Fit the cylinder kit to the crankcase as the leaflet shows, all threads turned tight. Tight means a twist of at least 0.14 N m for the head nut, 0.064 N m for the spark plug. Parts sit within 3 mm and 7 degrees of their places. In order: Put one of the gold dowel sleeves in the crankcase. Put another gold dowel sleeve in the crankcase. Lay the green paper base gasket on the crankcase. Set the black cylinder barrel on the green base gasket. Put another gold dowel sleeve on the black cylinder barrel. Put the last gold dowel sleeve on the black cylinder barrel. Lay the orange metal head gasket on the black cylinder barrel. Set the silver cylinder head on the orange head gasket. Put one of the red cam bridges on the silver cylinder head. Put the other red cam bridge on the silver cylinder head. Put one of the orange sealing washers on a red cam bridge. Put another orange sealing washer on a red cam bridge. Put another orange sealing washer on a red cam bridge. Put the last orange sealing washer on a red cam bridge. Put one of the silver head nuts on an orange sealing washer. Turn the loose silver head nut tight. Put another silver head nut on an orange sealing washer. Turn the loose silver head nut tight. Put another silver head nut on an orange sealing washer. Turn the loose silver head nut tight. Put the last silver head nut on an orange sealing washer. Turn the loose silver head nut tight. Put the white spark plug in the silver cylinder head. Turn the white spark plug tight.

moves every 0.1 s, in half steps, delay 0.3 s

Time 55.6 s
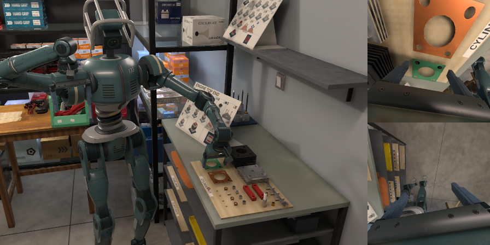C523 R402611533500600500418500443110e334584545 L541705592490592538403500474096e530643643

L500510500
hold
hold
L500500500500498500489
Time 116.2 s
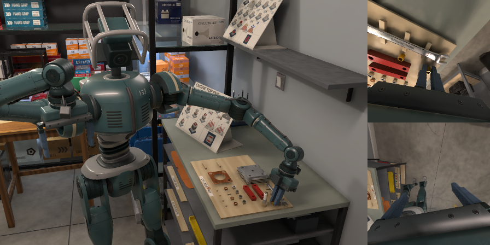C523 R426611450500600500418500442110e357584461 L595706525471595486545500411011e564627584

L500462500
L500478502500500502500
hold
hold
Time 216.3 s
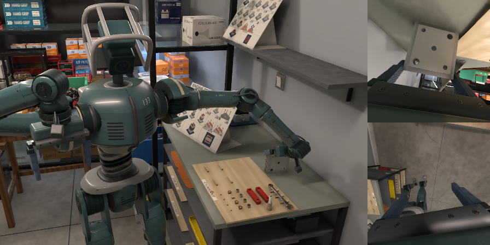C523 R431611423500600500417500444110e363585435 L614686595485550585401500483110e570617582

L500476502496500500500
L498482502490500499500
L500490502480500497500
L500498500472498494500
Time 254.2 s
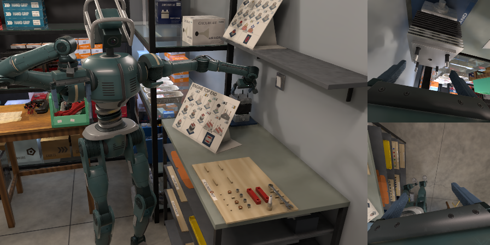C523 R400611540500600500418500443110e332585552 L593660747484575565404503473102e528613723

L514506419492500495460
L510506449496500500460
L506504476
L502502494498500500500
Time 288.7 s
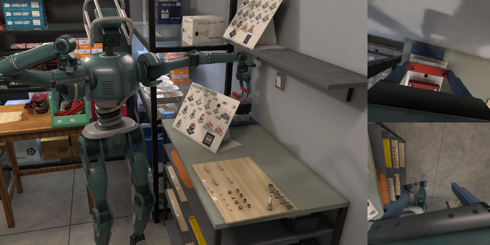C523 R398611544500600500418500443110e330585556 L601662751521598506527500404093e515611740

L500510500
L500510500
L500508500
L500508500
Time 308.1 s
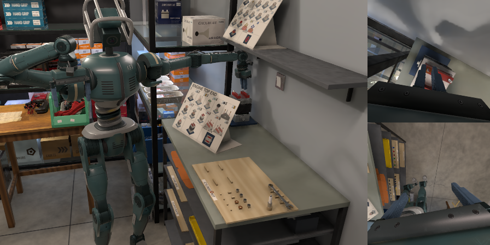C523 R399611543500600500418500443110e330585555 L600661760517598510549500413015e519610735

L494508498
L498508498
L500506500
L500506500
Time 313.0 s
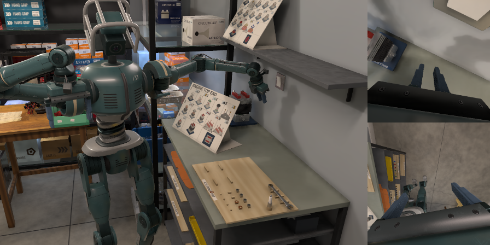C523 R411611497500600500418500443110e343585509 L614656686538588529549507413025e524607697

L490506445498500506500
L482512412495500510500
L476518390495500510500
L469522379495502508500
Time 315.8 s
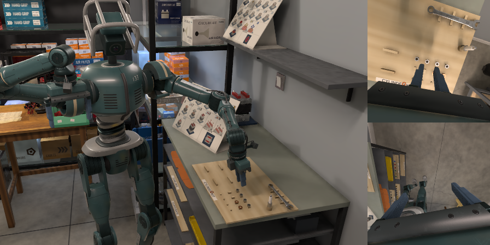C523 R411611497500600500418500443110e343585509 L563695531519598507531500405025e540631598

L502510500
hold
hold
hold
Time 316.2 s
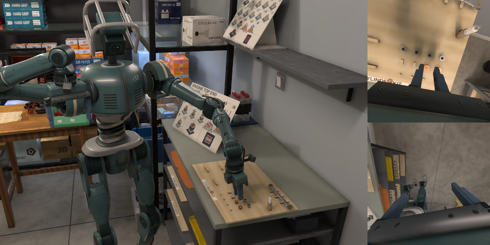C523 R412611497500600500418500443110e343585509 L561703526519598505529499404025e537634595

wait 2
L496516502500500502500
L492532503
L492534503
L496524502
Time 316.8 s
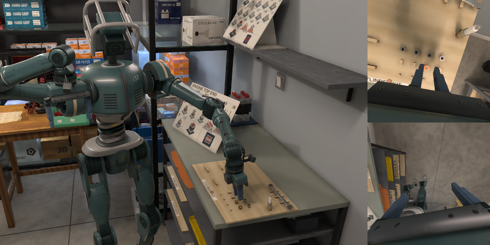C523 R411611497500600500418500443110e343585509 L561703526519598505529499404025e537635595

hold
L500504500
L500500498500500500484
hold
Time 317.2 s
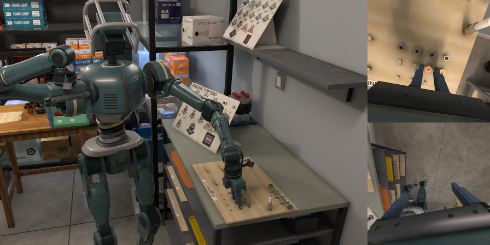C523 R411611497500600500418500443110e343585509 L559709527518598505529500404025e536637595

hold
hold
L502498500
L502484502
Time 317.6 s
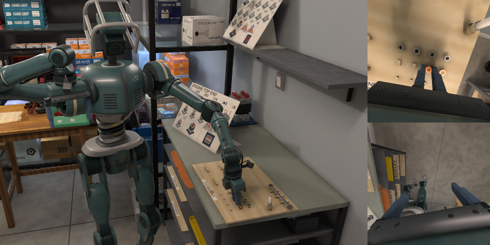C523 R412611497500600500418500443110e343585509 L559709526518598505529500404016e536637595

L500468502500500500504
L498464500e510478503
L498470500
L502484500
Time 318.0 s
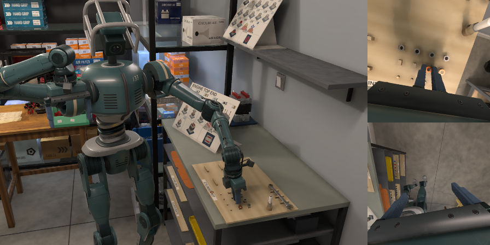C523 R412611497500600500418500443110e343585509 L560706527518598505529499404015e537636596

L500496500
hold
hold
hold
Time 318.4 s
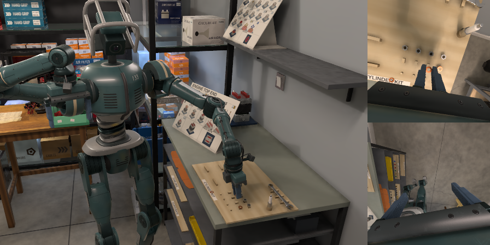C523 R412611497500600500418500443110e343584509 L560702527518598505529499404015e538633596

B496501500
B487505500
B473510501
B460514501
L500496506 B451517501
L500498504500500500500 B446520501
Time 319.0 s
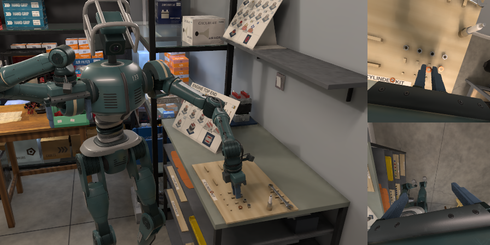C523 R411612500500600501418500443110e342584514 L558702530518598506529500404015e536633601

L500500500 B445520501
B448519501
B455516501
L500500498 B466512501
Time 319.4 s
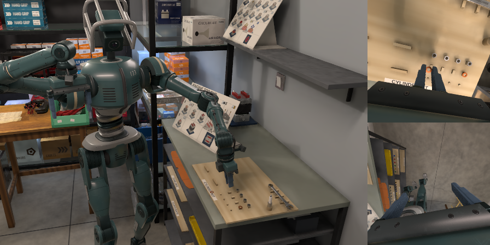C523 R405611523500600501418500443110e336584537 L553702553518598506530500405015e530633625

B480507500
hold
hold
hold
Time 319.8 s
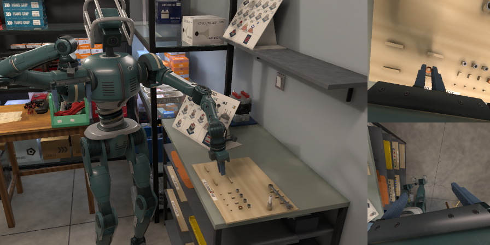C523 R400611542500600500418500442110e332584553 L548702572518598505530499405015e526633641

hold
hold
hold
hold
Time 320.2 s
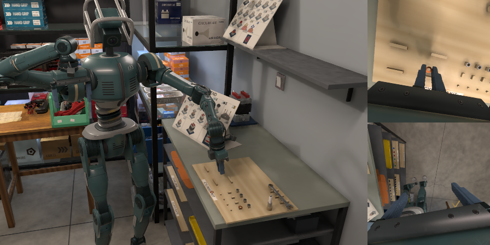C523 R400611541500600501418500443110e332585553 L548702571518598506530500405015e526633640

L512492521
L529484546500498502500
L547474572
L558468590500498504500
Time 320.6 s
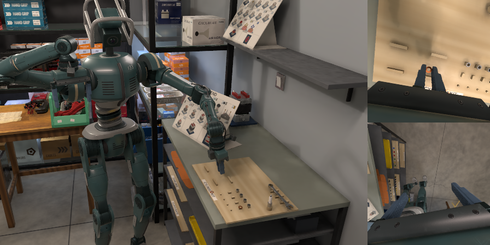C523 R400611541500600501418500443110e332584553 L548702572518598506530500405015e527633642

L567462601500496504500
L569462603500494504500e533472593
L571460601502496504500
L573460602502496504500
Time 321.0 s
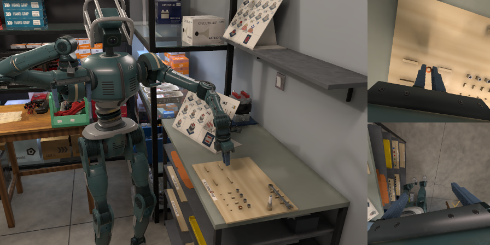C523 R400611541500600501418500443110e332585553 L558696589517598505531500405015e535630661

L573460600500496504500
L573460600500496506500
L575458600502496506500
L575458600502496506500
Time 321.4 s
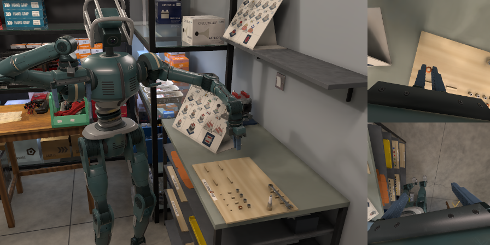C523 R400611541500600501418500443110e332584553 L574687611514599506535501406015e539625679

L571460601502496506500e499476542
L566462605502496504500e499476538
L560466611500496502500e497480544
L554470614498496498500
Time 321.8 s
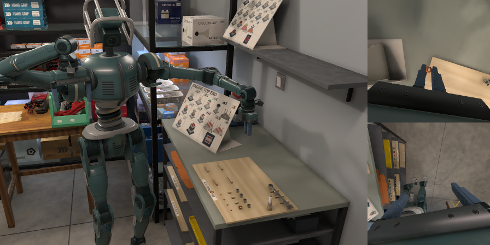C523 R400611541500600501418500443110e332585553 L589678633509599507537503407015e540620689

L545474620498494496500
L537476623498496496500
L531480625500498494500
L529484626501498492500
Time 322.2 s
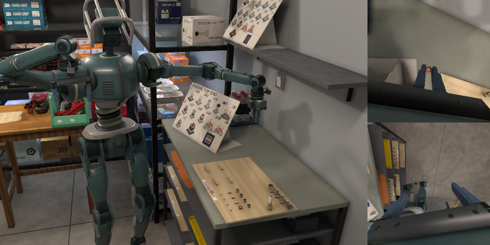C523 R400611541500600500418500443110e332584553 L601670657508599506540503408015e538616701

L525486628501500490500
L519488630501500490500
L510488631501502490500
L502490631501502490500
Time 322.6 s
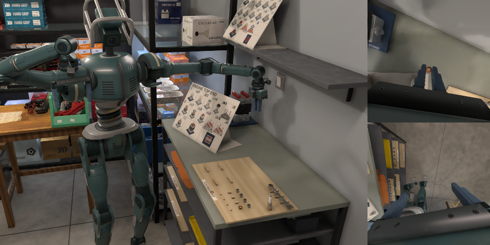C523 R400611541500600501418500443110e332584553 L608666685512599506542501409015e533614714

L492490632
L486490629
L481490623e469494540
L478492613
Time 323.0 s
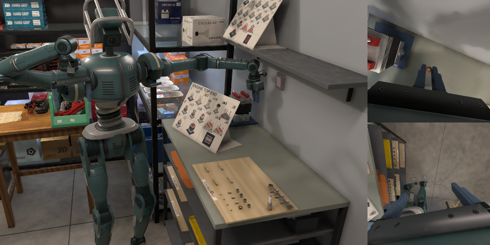C523 R400611541500600501418500443110e332584553 L609663713519598507540498409015e525610728

L480494585
L486496557502502502500
L494498528
hold
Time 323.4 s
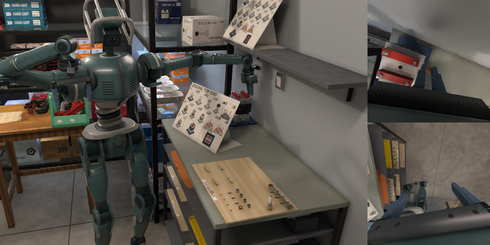C523 R400611541500600500418500443110e332584553 L604661738519598507541498409015e519608735

L500500500
hold
hold
hold
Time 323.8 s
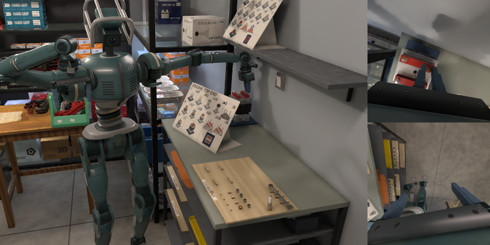C523 R400611541500600500418500443110e332584553 L603661743518598507540499408015e519608735

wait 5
L500500498
hold
hold
hold
L502502498
L502504494
L503506492
L502508494
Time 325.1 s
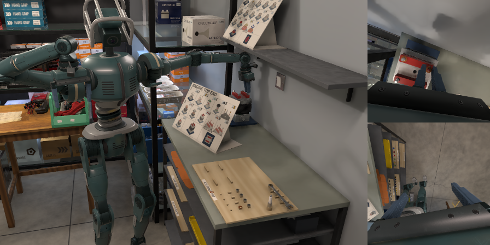C523 R400611541500600500418500443110e332584553 L603661743518598507540499408015e519608735

L502508498
L500506500
L500506500
L500508500
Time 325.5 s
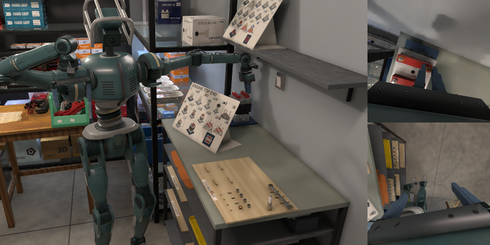C523 R400611541500600500418500443110e332584553 L604662742518598507539499408015e519609734

L500500500
hold
hold
hold
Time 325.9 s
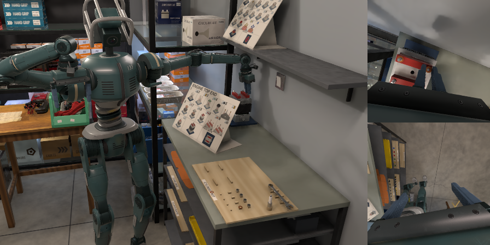C523 R400611541500600500418500443110e332584553 L604663742519598507540499408015e519608734

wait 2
L502496500
L504492502
L506492502
L508494503
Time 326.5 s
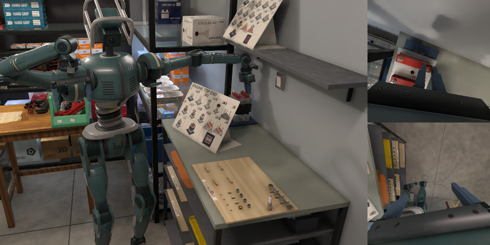C523 R400611541500600500418500443110e332584553 L604663742518598507540499408015e519609734

hold
L502498500
hold
hold
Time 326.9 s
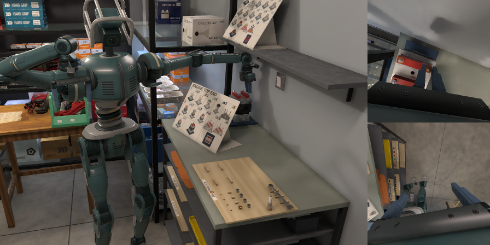C523 R400611541500600500418500443110e332584553 L605661742518598507540499408015e521609733

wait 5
L500500502
hold
hold
hold
